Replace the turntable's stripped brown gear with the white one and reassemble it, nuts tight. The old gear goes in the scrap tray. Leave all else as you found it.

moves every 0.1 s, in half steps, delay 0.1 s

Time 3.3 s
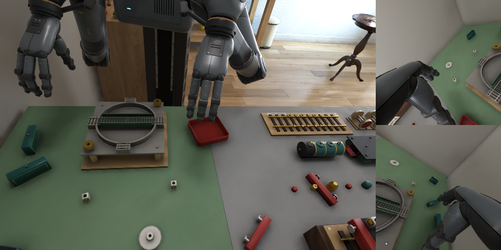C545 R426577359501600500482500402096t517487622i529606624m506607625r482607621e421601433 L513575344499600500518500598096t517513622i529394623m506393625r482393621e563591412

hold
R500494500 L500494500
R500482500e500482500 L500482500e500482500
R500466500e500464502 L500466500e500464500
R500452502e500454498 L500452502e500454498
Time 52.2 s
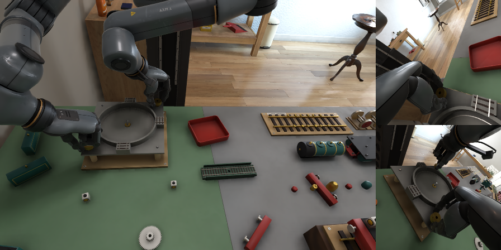C545 R449606330500600500583500555009t516529623i525563625m506545564r486543557e398557396 L485607378500600500441500420012t517474623i525434625m506456575r487460567e543527389

R498498502500512500500t500499500 L498500502500492500500i500503500
R498498502500530502500i500502500 L498500502500474500500i500503500
R500498500500550502500t500498500i500502500 L500500500500450500500i500501500
R500500498500570500500t500497500i500503500 L500500498498428500500t500496499i500502499
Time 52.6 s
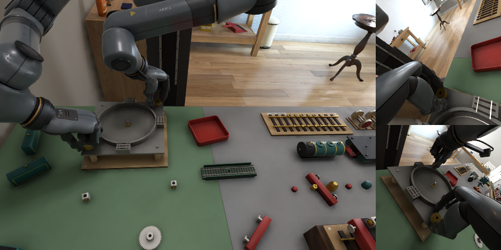C545 R448605330500600500590500544012t515527624i525565625m506545564r486543557e397558397 L484607378500600500449500414013t517476623i525436625m506456575r487460567e543527389

R498500498500588500500t501495500i500504500m500499504r500499504 L502500498500410500500t501490498i500508497m500500497r500500497e560504504
R496500500498602500500t501497500m500500506r500499505 L500498498500396502500t501485497i499513496
R496500502498610500500t501498500i500502500m500500506r500499505e470532590 L500498500500390502500t502486497i499513496m500500497r500500497e591498514
R498500502498612500500m500500506r500499505 L500498500500388502500t501489498i499511497m500500497r500500497
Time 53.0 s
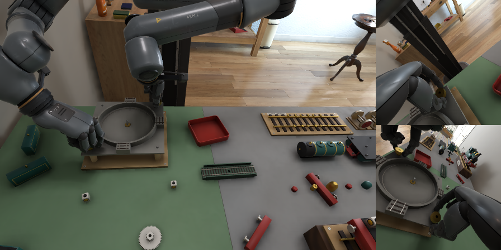C545 R447606330499600500597501477017t516523624i526569625m506544568r487542561e389562411 L484607378500600499517499401009t516472623i525438624m506456572r487460564e555528390

R500500502498612498500m500500505r500499505e509546576 L500500500500386500500t502488497i499512496m500500497r500500497e596486525
R500500504498610500500r500499504 L500500498500386500500t503487497i499512496m500500497r500500497
R500500504498598500500m500500502 L500500498500400502500t504485496i499514495m500500497r500500497e570464525
R500500502498578500500 L500500498500422502500m500500497
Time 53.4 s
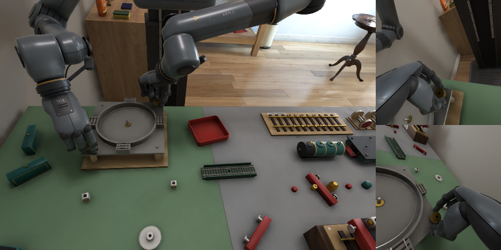C545 R447605330500600501549501413018t517523624i526570625m506544574r487540566e390571427 L484607378501600500584499446008t515472623i525438624m506456569r487459561e575525395

R500502500498564502500 L500500498498436502500m500500497r500499497e525446508
R500502500500558502500 L502502496498440500500
R500502502500558502500 L502500498500440502500t504488497i499512496m500500497
R502502502500556502500e528516498 L502500498500442502500t504486497i499514495m500499498r500499499e538534523
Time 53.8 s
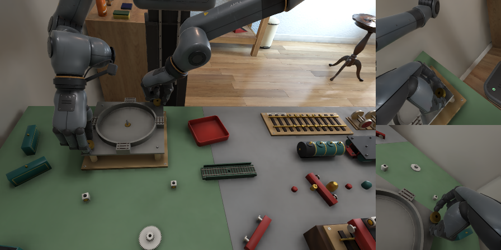C545 R446605330501600500502500400018t517523624i526570625m506544575r487540567e400580430 L485607377501600499600499492008t515471623i525438624m506456565r487459557e581515397

R502500502500554502500e549520491 L502500498500444502500
R502500500500554502500 L502500498498442502500t504487497i499513496r500499499
R502502502500572500500 L504500498498426500500t504486496i499514495
R500500502500594502500t500501500i500498500 L504500496498404500500i499515495
